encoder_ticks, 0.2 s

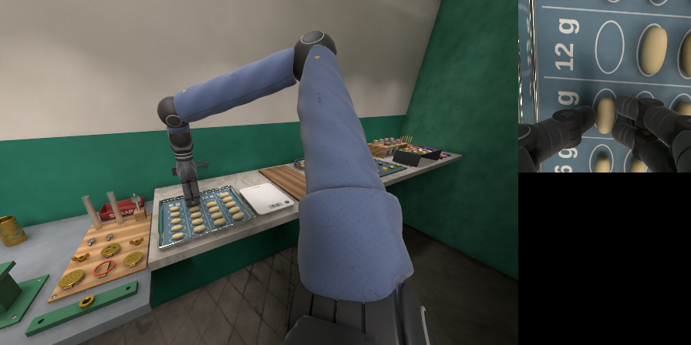R joints -27 136 26 112 -65 32 -10, 672 -435 30, 0 -1 -100, -88 48 0, 16, tips 0 -20 177, 15 19 178, -15 19 178. Torso joints 373. Base. Head -56 22. Camera 106 -83 405, 51 -77 -38, -83 -56 0
1743,3594,2344,3327,1314,2414,1932,16,0,-20,177,15,19,178,-15,19,178,373,0,0,2048,1409,2301

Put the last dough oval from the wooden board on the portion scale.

1758,3597,2343,3323,1304,2429,1924,23,0,-24,177,15,23,178,-15,23,178,373,0,0,2048,1410,2301
